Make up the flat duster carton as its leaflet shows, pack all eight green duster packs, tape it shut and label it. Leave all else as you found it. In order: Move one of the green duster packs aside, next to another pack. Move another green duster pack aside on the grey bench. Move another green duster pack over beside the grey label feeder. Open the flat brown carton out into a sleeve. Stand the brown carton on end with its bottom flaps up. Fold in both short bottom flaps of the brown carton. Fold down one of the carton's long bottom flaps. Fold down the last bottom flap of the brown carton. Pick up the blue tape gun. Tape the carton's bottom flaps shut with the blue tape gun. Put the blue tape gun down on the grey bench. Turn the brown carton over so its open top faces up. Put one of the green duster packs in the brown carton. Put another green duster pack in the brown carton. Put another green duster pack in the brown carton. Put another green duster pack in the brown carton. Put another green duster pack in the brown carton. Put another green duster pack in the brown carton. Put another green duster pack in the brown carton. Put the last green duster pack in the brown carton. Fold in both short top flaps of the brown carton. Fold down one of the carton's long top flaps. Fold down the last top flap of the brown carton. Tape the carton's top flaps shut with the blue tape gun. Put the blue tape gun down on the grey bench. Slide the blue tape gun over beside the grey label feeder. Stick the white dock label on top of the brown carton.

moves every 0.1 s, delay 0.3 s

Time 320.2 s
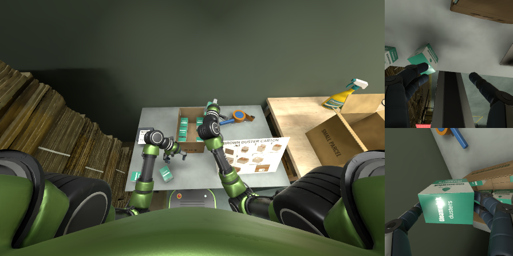C561 R527651366507572569469567433077t500452646i512546647m488546646e555657247 L476693305507598479600495509073t500546645i512455647m488455647e444656230 E500560

B503487545
B502490534
B501493522
L499500499 B500497510
hold
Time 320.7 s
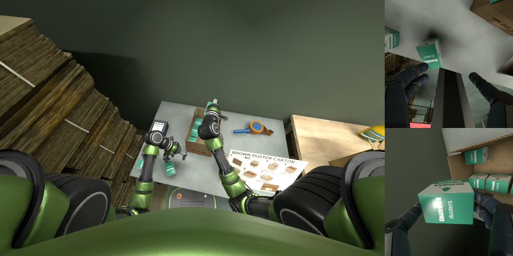C561 R527651366507572569469567433077t500452646i512546647m488546646e555657246 L475693305507598479600495509073t500546645i512455647m488455647e443656230 E500560

hold
hold
hold
hold
L489516496494494501500
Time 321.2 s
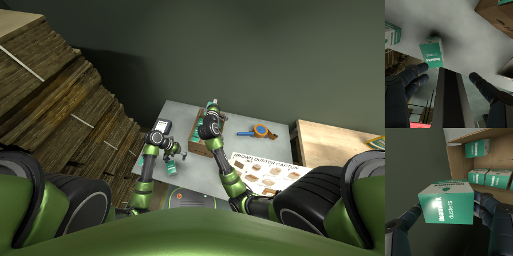C561 R527651366507572569469567433077t500452646i512546647m488546646e554657245 L475693305506598479600495509073t500546645i512455647m488455647e443656231 E500560

L476531492488488501500
L468543488484484501500
L468543486483484500500
L477531488488488500500
L487517492493493501500
